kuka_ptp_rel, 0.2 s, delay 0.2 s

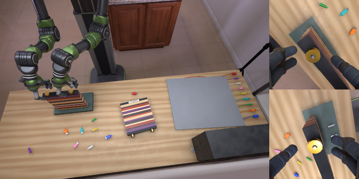R joints -4 21 98 -9 -80 -167, 639 -203 1136, 0 1 -100, -98 19 0, 59, tips 0 -39 146, 12 37 146, -12 38 147. L joints -26 30 83 8 -74 168, 634 -64 1138, 0 0 -100, 79 -62 0, 59, tips 0 38 145, 12 -38 146, -12 -38 146. Torso joints 824. Base. Camera 1074 296 1923, -47 3 -88, 7 100 0

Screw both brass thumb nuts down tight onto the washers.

R: PTP_REL {A1 0.25, A2 -0.60, A3 4.84, A4 -5.88, A5 -6.25, A6 6.43}
R: GRIP(60.1)
L: PTP_REL {A1 1.84, A2 -1.92, A3 7.38, A4 8.21, A5 -8.76, A6 -9.57}
L: GRIP(59.7)
